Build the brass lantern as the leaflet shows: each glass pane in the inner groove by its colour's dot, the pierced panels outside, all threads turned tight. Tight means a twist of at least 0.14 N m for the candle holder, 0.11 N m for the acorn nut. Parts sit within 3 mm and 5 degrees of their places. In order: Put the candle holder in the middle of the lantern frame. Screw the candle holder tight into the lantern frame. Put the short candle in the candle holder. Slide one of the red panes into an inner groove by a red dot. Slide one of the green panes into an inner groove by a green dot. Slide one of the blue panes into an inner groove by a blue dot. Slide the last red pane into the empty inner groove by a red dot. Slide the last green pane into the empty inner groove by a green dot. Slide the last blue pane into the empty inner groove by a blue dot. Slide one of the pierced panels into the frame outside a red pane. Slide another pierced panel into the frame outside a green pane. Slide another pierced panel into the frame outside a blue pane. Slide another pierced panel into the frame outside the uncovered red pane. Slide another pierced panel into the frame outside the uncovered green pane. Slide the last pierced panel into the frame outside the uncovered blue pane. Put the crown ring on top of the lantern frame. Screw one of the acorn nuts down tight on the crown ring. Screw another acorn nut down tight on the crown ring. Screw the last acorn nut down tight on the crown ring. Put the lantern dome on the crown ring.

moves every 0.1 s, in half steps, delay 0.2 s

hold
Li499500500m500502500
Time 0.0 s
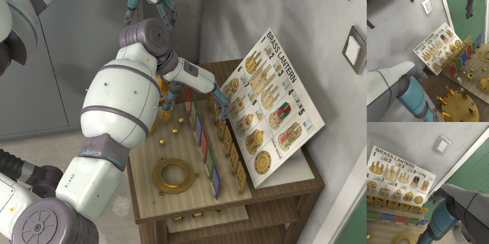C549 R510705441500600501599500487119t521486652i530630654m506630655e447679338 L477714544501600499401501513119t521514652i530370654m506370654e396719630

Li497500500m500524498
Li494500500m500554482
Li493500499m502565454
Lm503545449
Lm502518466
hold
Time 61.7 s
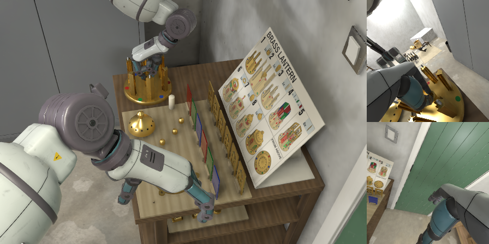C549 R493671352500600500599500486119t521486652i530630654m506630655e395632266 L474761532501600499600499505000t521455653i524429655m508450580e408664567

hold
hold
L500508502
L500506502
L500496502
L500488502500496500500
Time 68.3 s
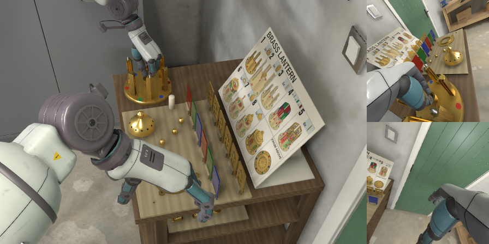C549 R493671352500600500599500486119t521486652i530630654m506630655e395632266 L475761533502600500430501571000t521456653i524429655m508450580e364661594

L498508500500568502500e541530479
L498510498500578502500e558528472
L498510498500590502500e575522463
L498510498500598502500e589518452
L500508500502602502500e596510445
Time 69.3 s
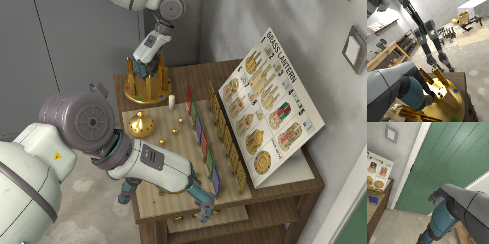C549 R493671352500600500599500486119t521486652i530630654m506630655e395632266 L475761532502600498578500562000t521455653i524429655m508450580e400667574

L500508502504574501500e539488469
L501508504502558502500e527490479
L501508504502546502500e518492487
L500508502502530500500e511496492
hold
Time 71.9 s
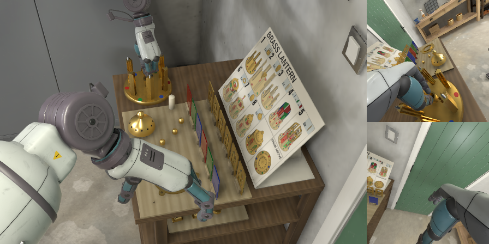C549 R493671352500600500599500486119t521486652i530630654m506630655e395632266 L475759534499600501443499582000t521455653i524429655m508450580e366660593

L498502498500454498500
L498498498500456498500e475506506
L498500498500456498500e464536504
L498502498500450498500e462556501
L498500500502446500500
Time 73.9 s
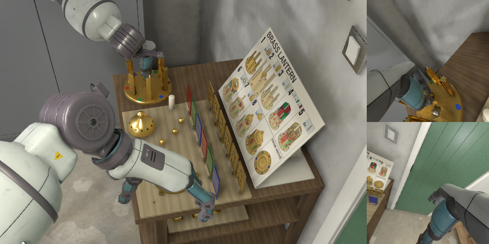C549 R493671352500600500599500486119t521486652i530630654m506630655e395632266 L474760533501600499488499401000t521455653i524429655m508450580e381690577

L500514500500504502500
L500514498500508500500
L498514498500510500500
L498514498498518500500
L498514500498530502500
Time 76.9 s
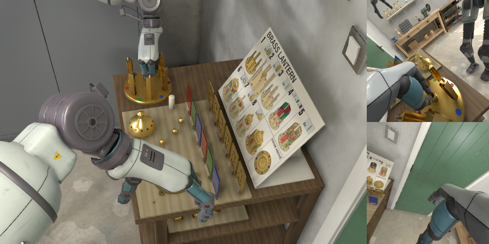C549 R494671352500600500599500486119t521486652i530630654m506630655e395632266 L476761533502600499506501600000t521455653i524429655m508450580e380673584

L496502501500532502500
L496492503499516504500
L498486502498504502500
L500490502496500503500
L498502500
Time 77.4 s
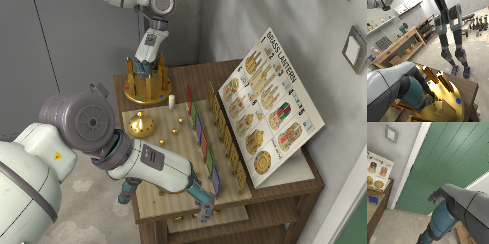C549 R494671352500600500599500486119t521486652i530630654m506630655e395632266 L475760533501600498532502595000t521455653i524429655m508450580e385673581

L500512500498502500500
L502514500500504500500
L500516500500504500500
L500514500
L500514500
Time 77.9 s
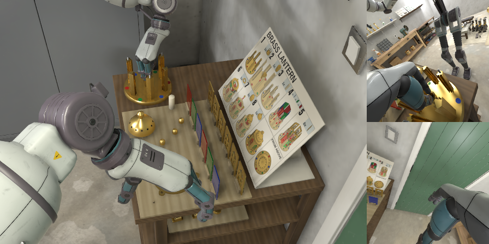C549 R493671352500600500599500486119t521486652i530630654m506630655e395632266 L475761533500600496534504594000t521455653i524429655m508450580e386674580

hold
hold
L500520502500506500500
L500526502502514500500
L500526502502526500500
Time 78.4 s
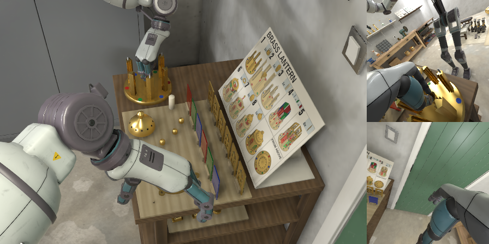C549 R493671352500600500599500486119t521486652i530630654m506630655e395632266 L475761533500600495536505593000t521456653i524430654m508450580e387675580

L500524502502538502500e538502475
L498524500502556502500e551498467
L498524500502572502500e558500459
L498524500502588502500e563498452
L496524501502598502500e560494451
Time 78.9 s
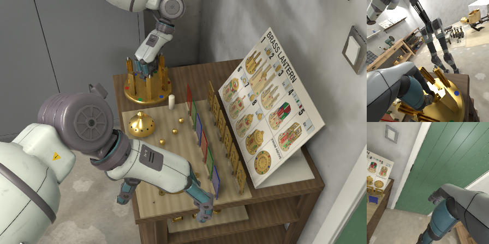C549 R493671352500600500599500486119t521486652i530630654m506630655e395632266 L475762533499600496566503575000t524455653i524428655m508450580e398673573

L496524503502588502500e548492461
L498524502502570502500e534494472
L499524504502554502500e523498482
L499524504502542502500e516498487
L499524506502524502500e506502491
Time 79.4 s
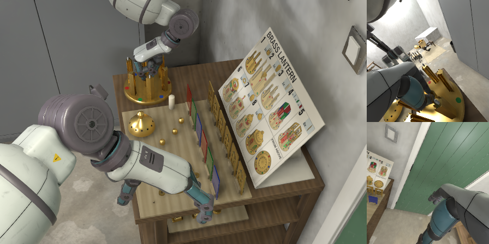C549 R493671352500600500599500486119t521486652i530630654m506630655e395632266 L475762532498600498599502510000t526454653i524428655m508450580e408669565

L499524506500510502500
hold
L499524504500502500500
hold
L499520504
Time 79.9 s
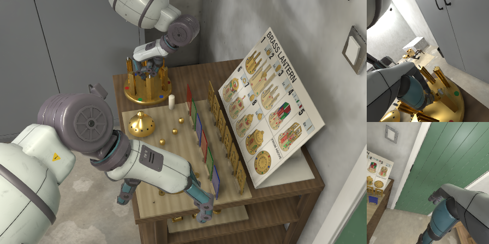C549 R493671352500600500599500486119t521486652i530630654m506630655e395632266 L475762532497600499600503495000t526454653i524427655m508450580e409669565

L499504504500500498500
L499490504500496498500
L501486504500488500500
L500490502500478502500
L498500500498462502500
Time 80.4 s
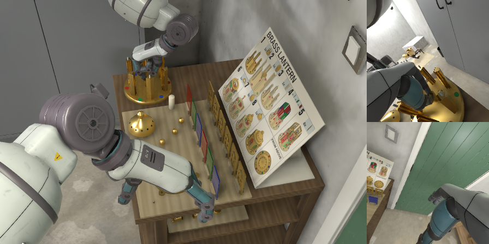C549 R494671353500600500599500486119t521486652i530630654m506630655e395632266 L475760533498600499600502498000t522455653i524428655m508450580e408668566

L500504498498446502500e482512511
L500504502500422500500
L500504502498402500500e446516540
L499504504498394500500
L498502502498396498500e418512555
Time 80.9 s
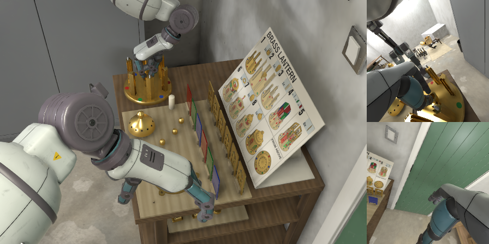C549 R494671352500600500599500486119t521486652i530630654m506630655e395632266 L475760533498600498582503558000t521455653i524429655m508450580e401671571

L496502503498420498500
L498500502496450499500
L500508498496476499500
L500514498498494498500
L500518498
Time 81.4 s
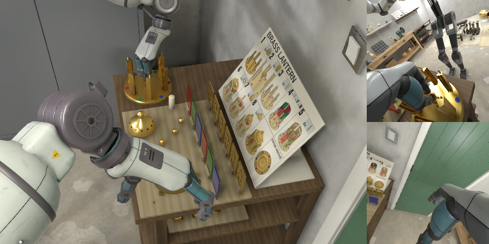C549 R493671352500600500599500486119t521486652i530630654m506630655e395632266 L475760533499600496533504594000t521455653i524429655m508450580e386673581

L500518500500506498500
L500520500500510500500
L500526502500514500500
L500528502502524500500e526504483
L499526504502538500500e537500477
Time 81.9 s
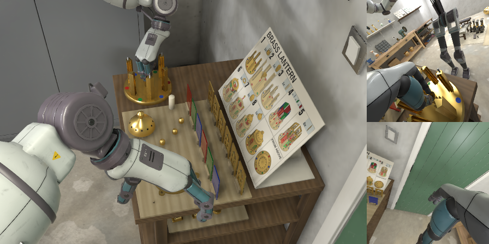C549 R493671352500600500599500486119t521486652i530630654m506630655e395632266 L475761533500600495539505592000t522456653i524430654m508450580e388675579

L498524502502556502500e549502467
L498524500502572502500e558502457
L498524500502588502500e565498452
L498524500502600502500e562494450
L498524500502588502500e550494459
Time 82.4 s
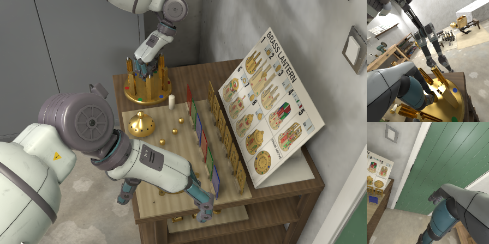C549 R493671352500600500599500486119t521486652i530630654m506630655e395632266 L475762533499600496577503564000t526455653i524428655m508450580e401672571

L498524500502570502500e534494472
L498524502502554502500e525496479
L498524502502542502500
L498524502502526502500
hold
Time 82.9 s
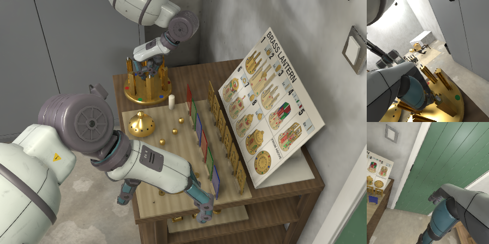C549 R493671352500600500599500486119t521486652i530630654m506630655e395632266 L475762532498600499600502503000t528455653i524427655m508450580e409669565

hold
L498508502t494501500
L498486502t498500500i500501500
L500458502t501499500i500499500
L502430500t503500500i500498500m500500501e500446514
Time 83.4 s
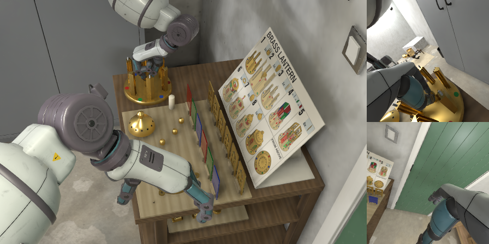C549 R493671352500600500599500486119t521486652i530630654m506630655e395632266 L475762533497600500600503496000t527456653i524428655m508450580e409668566

L498416498t498505500i499495500m501498506e504428513
L497414496498496502500t495509500i499492500e497450515
L503428495498476502500t495511500i499490500m500496508e490480512
L509450492498454502500t497511500i499490500m500498506e488498510
L514474489498434500500t498507500m500498505e486506511
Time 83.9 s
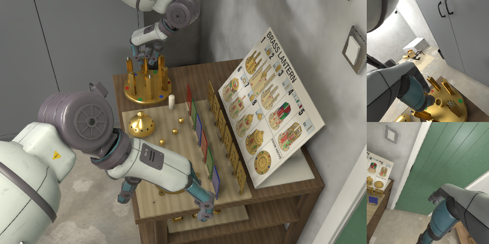C549 R493671352500600500599500486119t521486652i530630654m506630655e395632266 L475739532498600499600502503009t524464653i523420655m508448587e407656570

L513496483500422500500e480514514
L513504481500418500500m500499502e471518521
L515502481498414500500e462516529
L515504481498414498500e453514535
L515502483498414498500m500500501e444510538
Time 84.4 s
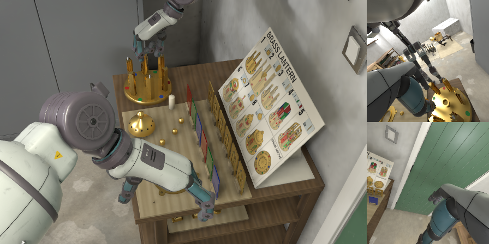C549 R493671352500600500599500486119t521486652i530630654m506630655e395632266 L479736527498600499574502567021t522470653i523413655m509446592e401658575

L513504483498414498500e438508539
L513504481498414498500e434506542
L513502480497414496500e432500540
L513504480497414496500e434494538
L515500481497416496500e441486533
